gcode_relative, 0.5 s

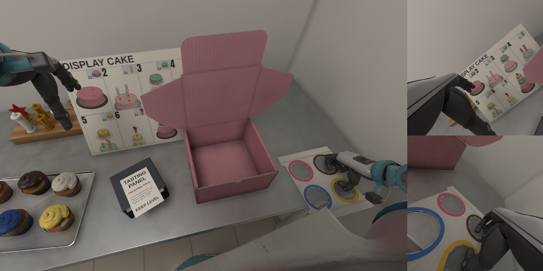R 225 -508 848, 3 0 -100, 99 -12 3, 24, tips 16 17 108, 18 68 108, 6 44 67. L 497 130 1131, 2 -6 -100, -100 8 -3, 96, tips 15 12 123, 21 -106 124, 4 -106 125. Base. Head -21 52. Camera 124 -27 1398, 57 -22 -79, -36 -93 0

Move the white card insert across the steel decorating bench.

T1 G91 G1 X-0.4 Y0.2 Z6.8 A-0.2 B-0.1 C-0.5 S40.8
T1 M100 (thumb) -2.6 -5.6 3.6
T1 M100 (index) -1.0 3.0 0.6
T1 M100 (middle) 0.0 -0.2 3.9
